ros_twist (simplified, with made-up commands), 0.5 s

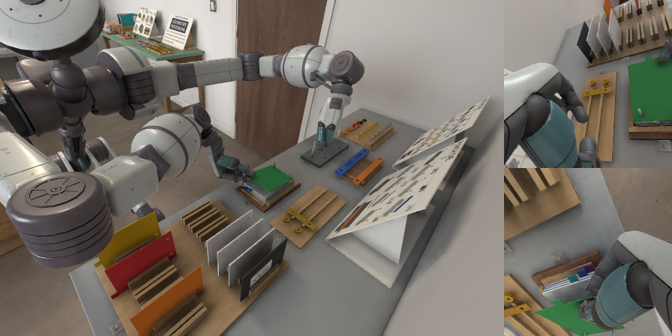R 568 298 63, 87 44 -22, -24 -1 -97, 0, tips 21 48 153, 25 68 155, 9 56 79. L 713 488 161, 0 0 -100, -38 93 0, 12, tips 24 -35 133, 26 -81 135, 8 -54 93. Base. Camera 948 -196 584, -47 63 -62, 77 64 6

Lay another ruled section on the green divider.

right_twist: {linear: {x: 0.006, y: -0.009, z: 0.002}, angular: {x: -0.19, y: 0.37, z: 0.00}}
right_gripper: {position: 0.005}
right_thumb: {thumb_x: 0.000, thumb_y: -0.015, thumb_z: 0.000}
right_index: {index_x: -0.003, index_y: 0.017, index_z: 0.002}
right_middle: {middle_x: 0.000, middle_y: -0.003, middle_z: 0.020}
left_twist: {linear: {x: 0.000, y: 0.000, z: 0.000}, angular: {x: 0.00, y: 0.00, z: 0.00}}
left_gripper: {position: 0.012}
left_thumb: {thumb_x: 0.000, thumb_y: 0.000, thumb_z: 0.000}
left_index: {index_x: 0.000, index_y: 0.000, index_z: 0.000}
left_middle: {middle_x: 0.000, middle_y: 0.000, middle_z: 0.000}
cmd_vel: {linear: {x: 0.000, y: 0.000}, angular: {z: 0.000}}
